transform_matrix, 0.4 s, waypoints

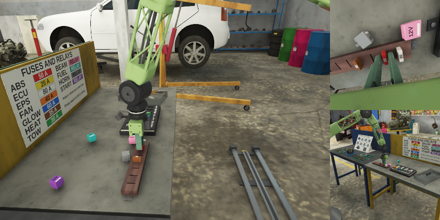R 887 11 29, 0 0 -100, 38 -92 0, 18. Base. Camera 484 572 510, 42 -81 -42, -89 -45 -2
matrix: 0.924 0.383 0.002 0.887 0.383 -0.924 0.001 0.011 0.003 -0.001 -1.000 0.029; gripper: 0.018
base: 0.000 0.000 0.000

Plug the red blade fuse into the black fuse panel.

matrix: 0.924 0.383 0.002 0.887 0.383 -0.924 0.003 0.011 0.003 -0.001 -1.000 0.025
base: 0.000 0.000 0.001
